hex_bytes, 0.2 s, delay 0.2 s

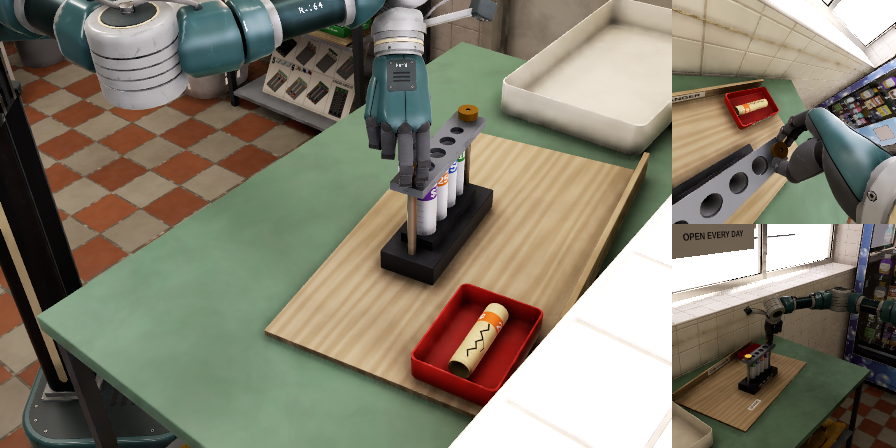R 63 570 838, -1 100 0, -4 0 -100, 24, tips 15 27 124, 24 67 125, 6 67 125, -10 42 57, -22 41 52. Base. Camera 748, -3 61 79, 100 5 0

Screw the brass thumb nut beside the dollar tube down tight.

7FD8068097F47F82B2B1B8027F38018008008008008107FF8008008008008008008007FF7FE
